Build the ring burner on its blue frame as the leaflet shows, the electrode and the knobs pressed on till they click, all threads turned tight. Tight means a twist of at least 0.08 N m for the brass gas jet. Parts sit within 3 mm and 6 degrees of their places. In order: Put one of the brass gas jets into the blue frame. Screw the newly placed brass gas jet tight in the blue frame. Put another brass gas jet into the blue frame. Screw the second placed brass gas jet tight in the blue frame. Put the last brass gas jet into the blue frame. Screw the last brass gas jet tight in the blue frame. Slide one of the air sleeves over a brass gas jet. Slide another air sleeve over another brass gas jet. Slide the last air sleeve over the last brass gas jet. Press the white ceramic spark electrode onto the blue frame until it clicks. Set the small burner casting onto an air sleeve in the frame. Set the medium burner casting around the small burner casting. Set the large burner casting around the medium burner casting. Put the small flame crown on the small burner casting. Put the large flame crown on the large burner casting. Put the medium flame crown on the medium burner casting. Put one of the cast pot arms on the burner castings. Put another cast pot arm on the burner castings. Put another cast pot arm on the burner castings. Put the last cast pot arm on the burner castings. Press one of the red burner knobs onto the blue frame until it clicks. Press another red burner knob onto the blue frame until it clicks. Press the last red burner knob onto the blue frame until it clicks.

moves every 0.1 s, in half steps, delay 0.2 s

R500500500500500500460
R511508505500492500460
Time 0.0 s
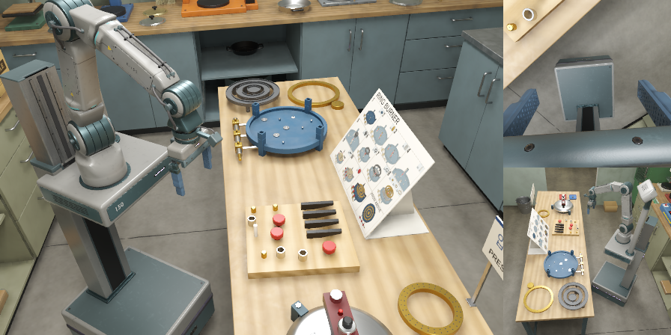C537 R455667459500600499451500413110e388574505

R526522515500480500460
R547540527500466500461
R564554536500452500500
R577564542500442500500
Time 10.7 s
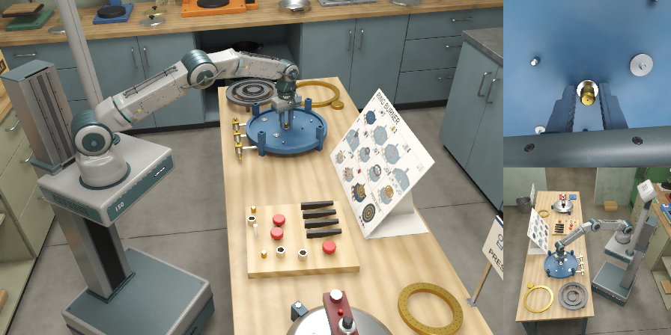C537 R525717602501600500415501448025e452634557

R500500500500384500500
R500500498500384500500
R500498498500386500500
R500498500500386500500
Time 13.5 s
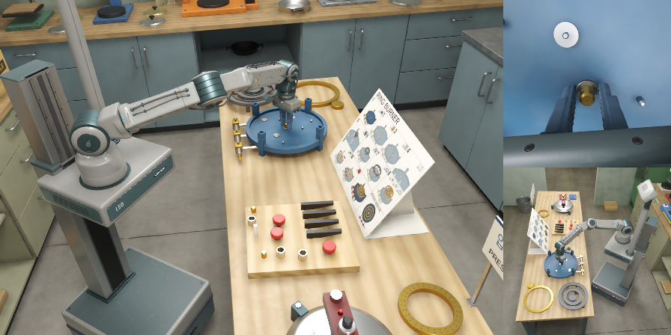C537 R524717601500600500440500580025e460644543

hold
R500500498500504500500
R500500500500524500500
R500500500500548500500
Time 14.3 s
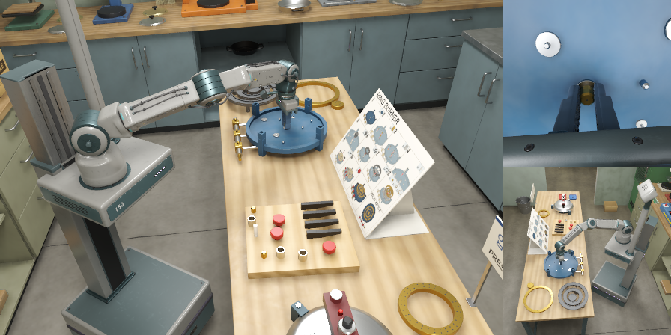C537 R525717602501600501479500598015e460643544

R500500500500614500500
R500500500500616500500
R500500500500616500500
R500500500500614500500
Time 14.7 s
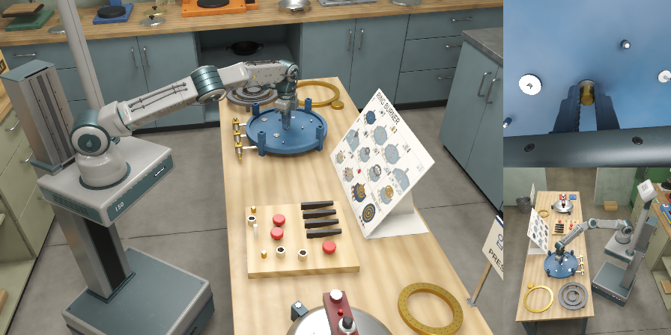C537 R525717602501600500557499582015e459642545

R500500500500614500500
R500500500500616500500
R500500500500616500500e497496508
R500500500500614500500
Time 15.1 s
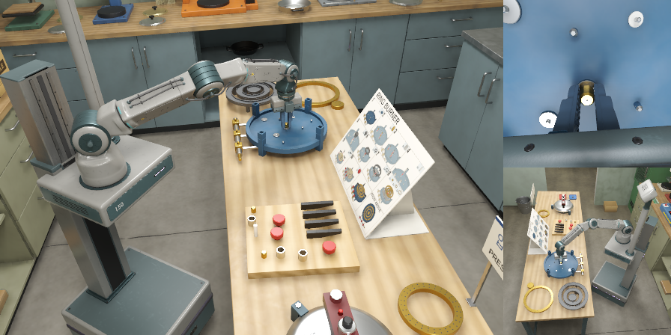C537 R525717602501600500597499524015e457639548

R500500500500614500500
R500500500500616500500
R500500500500616500500
R500500500500614500500
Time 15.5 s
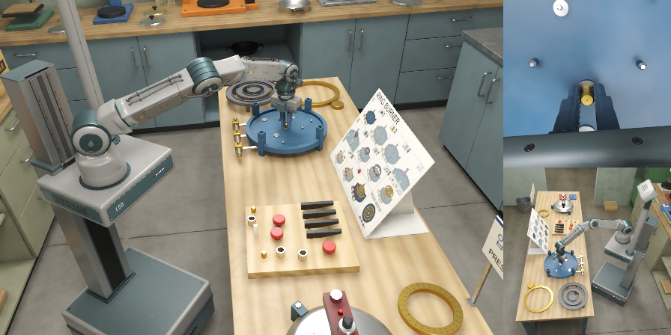C537 R524717602501600500577499436015e456637550

R500500500500614500500
R500500500500616500500
R500500500502616500500
R500500500502616500500
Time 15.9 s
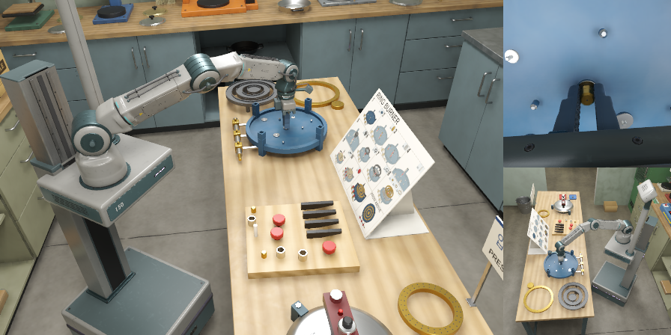C537 R524717602501600500515499401015e454636553

R500500500500614500500e497498508
R500500498500610500500
R500500498500592500500
R500500498500568500510
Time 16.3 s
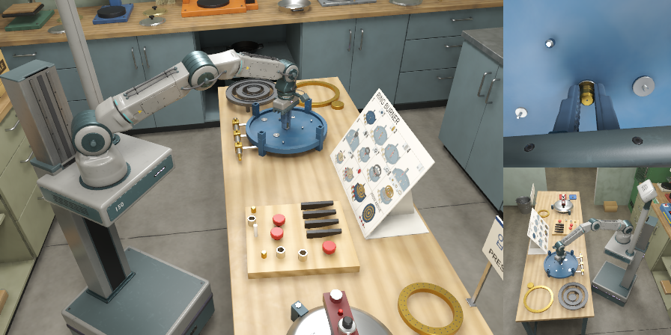C537 R524717602501600500430500429015e453635556

R500500498500538500500
hold
hold
R500498502500494500500
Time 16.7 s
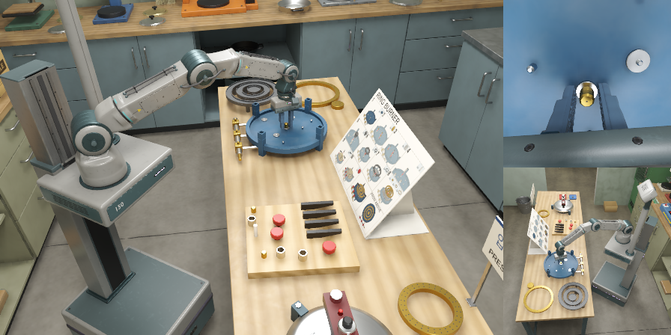C537 R525717601501600500407501464025e452634557

R500498500500476500500
R500500500500452500500
R500500498500422500500
R500500500500398500500
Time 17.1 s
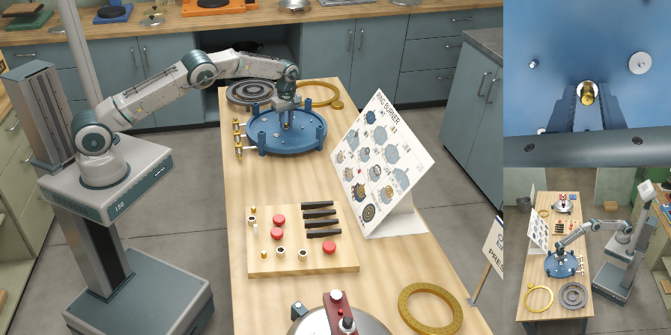C537 R524717602501600500412501453025e452634557

R500500498500388500500
R500500500500386500500
R500500498500386500500
R500500500500384500500
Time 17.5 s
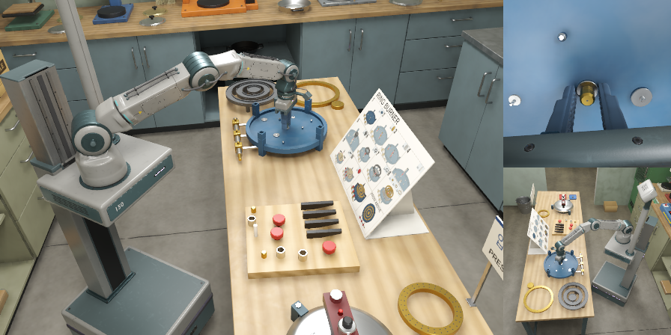C537 R525717602501600500464500407025e453635555

R500500500500384500500
R500498500500386500500
R500498500500386500500
R500500498500384500500
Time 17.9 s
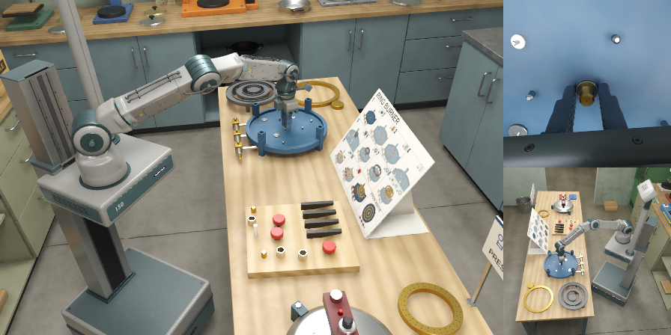C537 R525717602501600500545500411025e455636552

R500502498500384500500e510512481
R500500500500386500500
R500498500500386500500
R498500500500384500500
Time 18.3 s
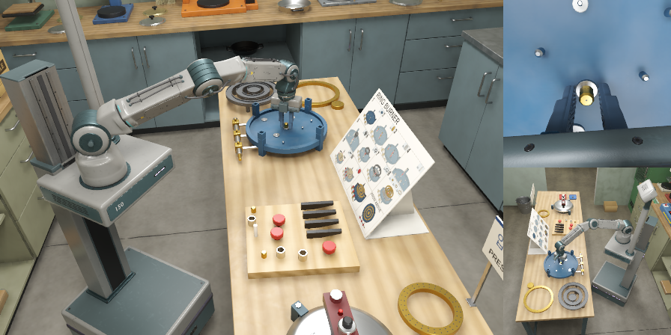C537 R525717602501600500596499473025e456638549

R498500500500384500500
R500500500500386500500
R500498500500386500500
R500500500502386500500
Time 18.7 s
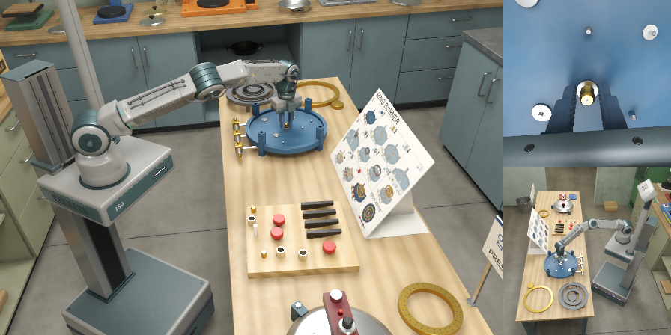C537 R525717602501600500585500553025e458640547

R500500498502384500500
R500500498500384500500e507514487
R500500500500386500500
R500500502500390500500
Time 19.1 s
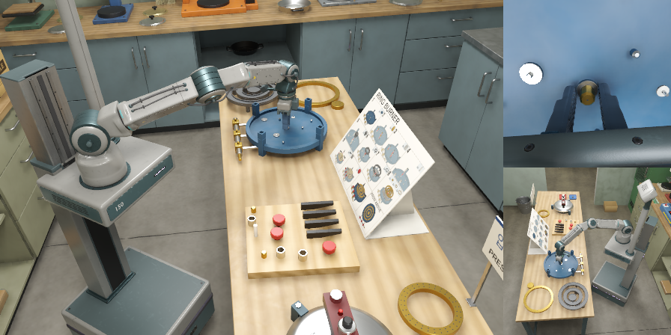C537 R525717601501600500519500598025e459642545

R500500500500408500500
R500498500500432500500
R500500498500464500500
hold
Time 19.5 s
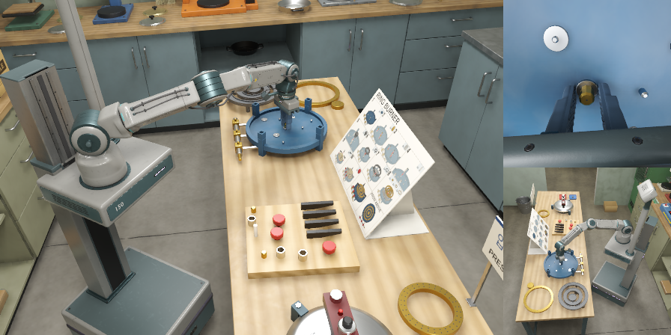C537 R525717602500600500454500589025e460644544

R500500500502498500500
R500498500
hold
R498498500500500500475
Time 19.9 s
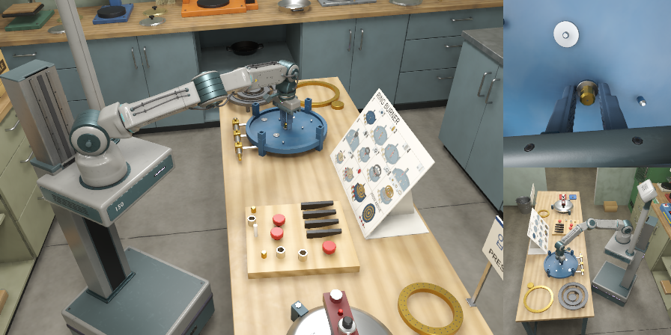C537 R525718601501600500440500580025e460645543

hold
hold
R500500500
R500500500500504500500
R500500500500524500500
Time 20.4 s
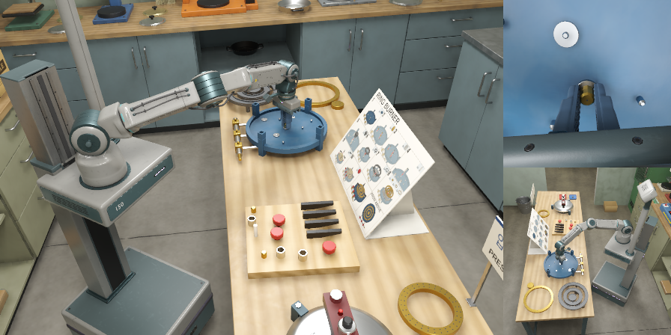C537 R525717602501600501440500580015e460644543

R500500500500548500500
R500500500500578500500
R500500500500602500500e496492504
R500500500498612500500
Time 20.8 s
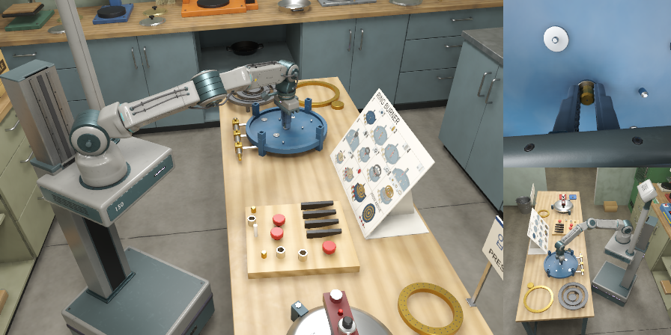C537 R525717602501600501461500592015e460644543

R500500500498614500500
R500500498500614500500
R500500498500616500500e497490508
R500500498498616500500
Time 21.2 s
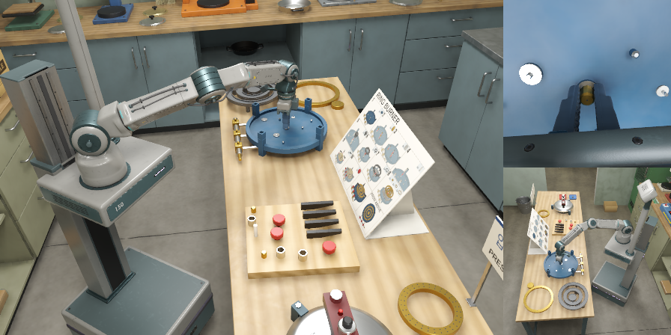C537 R525717602501600500539499592015e459642545

R500500500500614500500
R500500500500614500500
R500500500500616500500e497496508
R500500500500616500500
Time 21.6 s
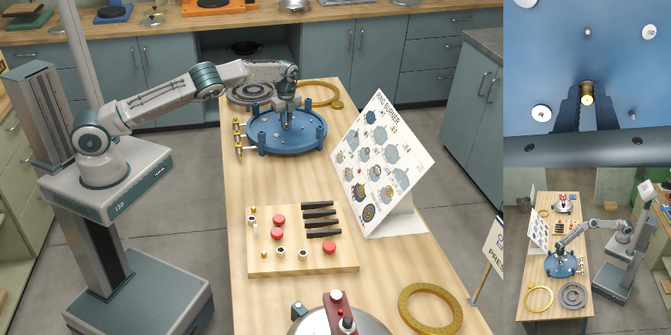C537 R525717602501600500594499534015e458640547

R500500500500614502500
R500500500500614502500
R500500500500616500500
R500500500500616500500
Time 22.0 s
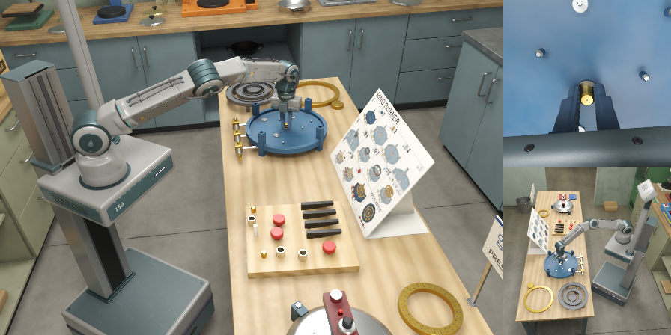C537 R525717602501600500588499453015e457638549

R500500500500616500500
R500500500500614500500
R500500498500614500500
R500500500500616500500
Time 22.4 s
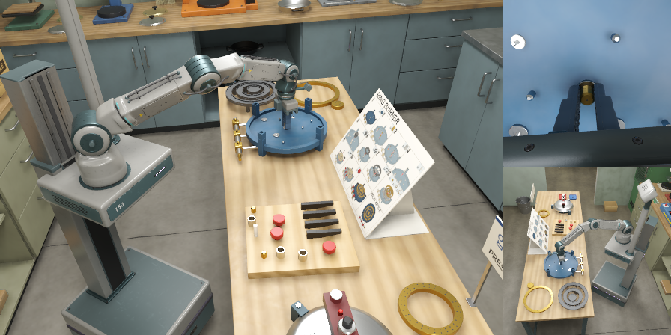C537 R524717602501600500535500406015e455636552

R500500500500616500500
R500500500500614500500e495496509
R500500500500610500500
R500500498500592500500
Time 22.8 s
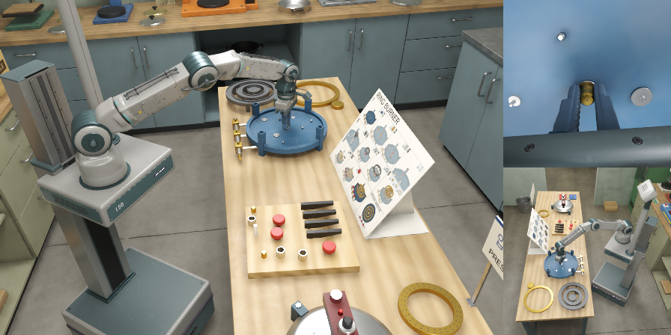C537 R524717602501600500454500411015e453635556

R500500498500568500510
R500500500500538500500
hold
hold
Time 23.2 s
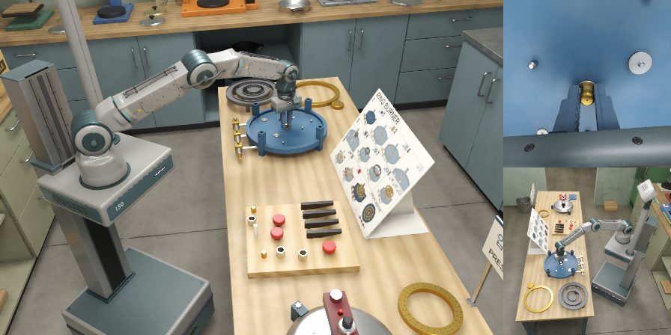C537 R524717602501600500409501458015e452634557

R500500500500496500500
R500498498500476500500
R500498498500450500500
R500500500500422500500
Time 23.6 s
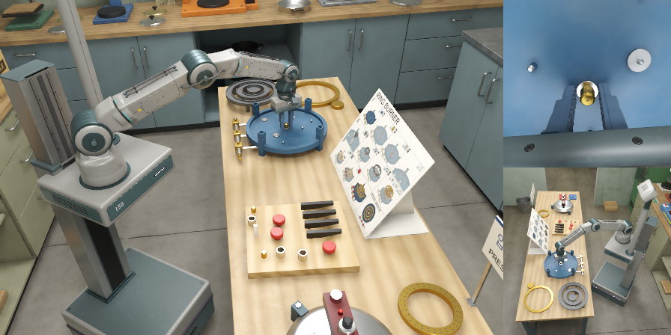C537 R525718602501600500408501461025e452634558

R500500500500400500500
R500500498500388500500
R500500498500384500500
R500500498500384500500
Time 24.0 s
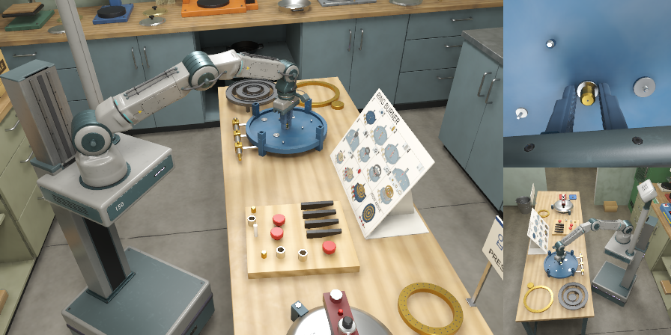C537 R525717602501600500437501422025e453635556

R500500500500386500500
R500498500500386500500
R500500500500384500500
R500500500500384500500e510512483
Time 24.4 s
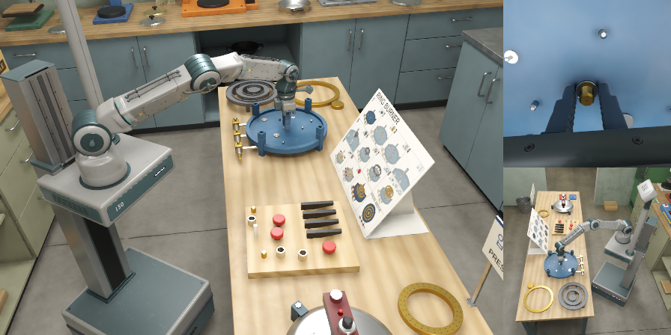C537 R525718602501600500525500403025e454636553

R500500500500386500500
R500500498500386500500
R500500500500384500500
R500500500500384500500
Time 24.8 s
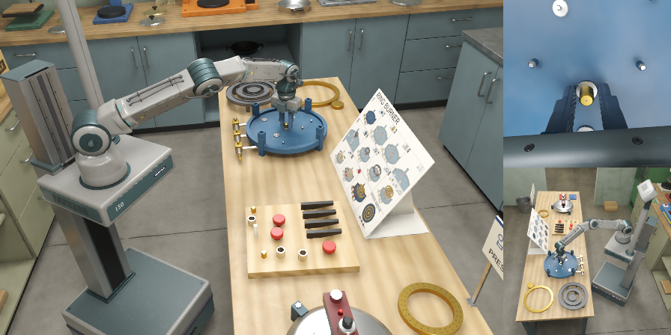C537 R525718602501600500588499453025e456638550

R500500500500386500500
R498498500500386500500
R498498500502386500500
R500500498502384500500
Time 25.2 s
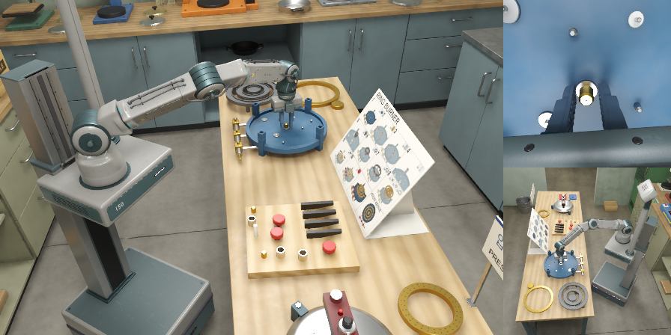C537 R525718602500600500594500534025e458640548

R500500498500384500500e507514485
R500500500500386498500
R500500500500386498500
R500500500500384500500
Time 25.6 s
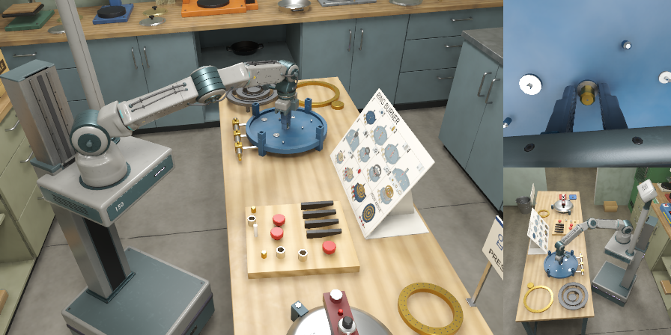C537 R524718601500600500538500592025e459642545

R500500500500388500500
R500500500500408500500
R500498500500434500500
R500500500500464500500
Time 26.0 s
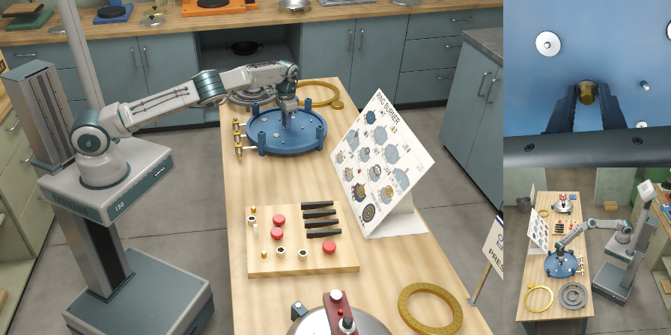C537 R525718602501600500460500592025e460644544

R500500500
hold
hold
hold
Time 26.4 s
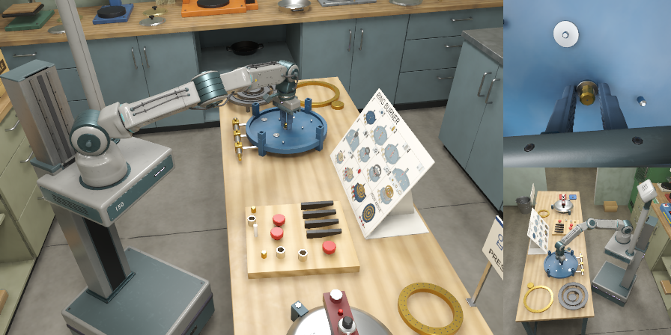C537 R525718602501600500441500580025e460644543

R500500500500500500475
hold
hold
hold
R500500498500504500500
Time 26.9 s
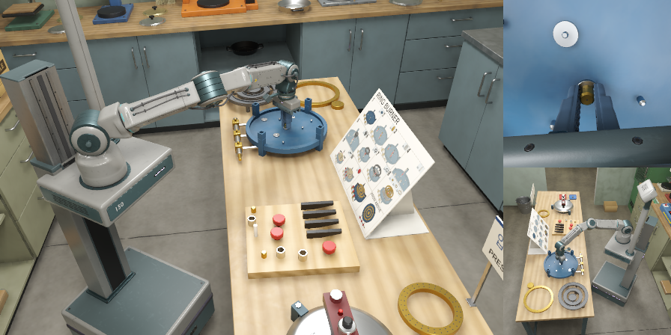C537 R525718602501600500441501581014e460644543

R500500498500520500500
R500500498500544500500
R500500498500572500500e500498500
R500500500500594500500
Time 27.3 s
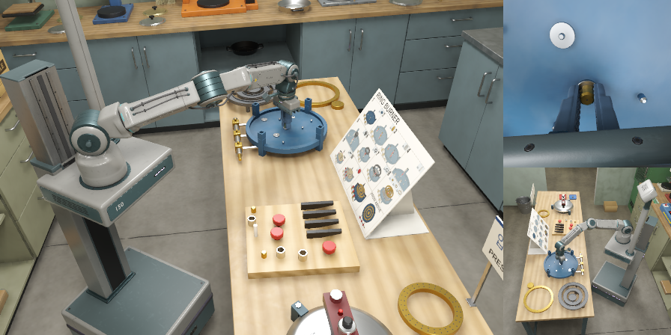C537 R525718602501600500445500584014e460644543

R500500500500604500500
R500500500500606500500
R500500500500606500500
R500500500500606500500
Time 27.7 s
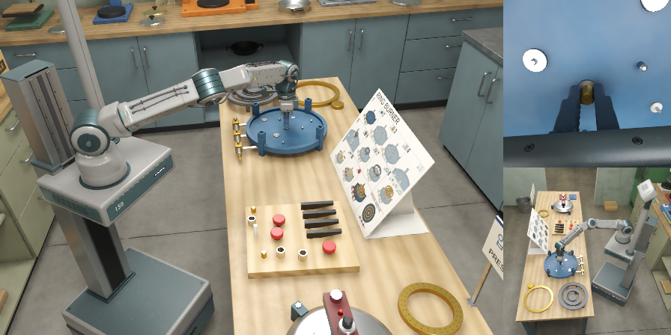C537 R525718602501600500504500600014e459643544

R500500500500608500500
R500500500500608500500
R500500500500606500500e496496504
R500500500500606500500
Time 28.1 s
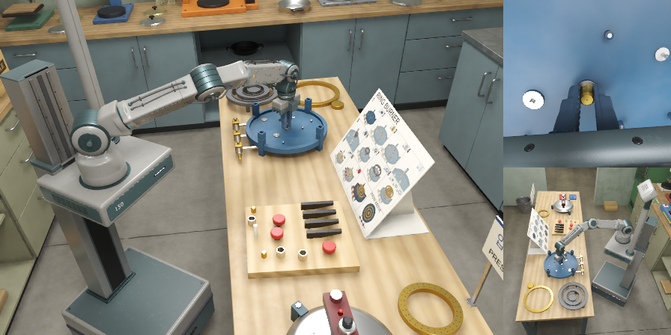C537 R525718601501600500572499569014e458641546

R500500500500606500500
R500500500500606500500
R500500500500606500500
R500500500500606500500
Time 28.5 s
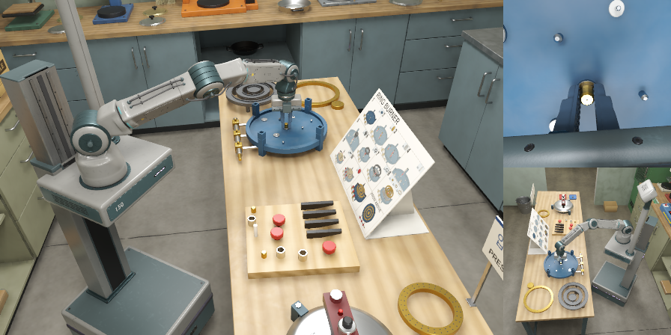C537 R524718601501600500600499490014e457639548

R500500500500606500500
R500500500500606500500
R500500500500608500500
R502500500500608500500
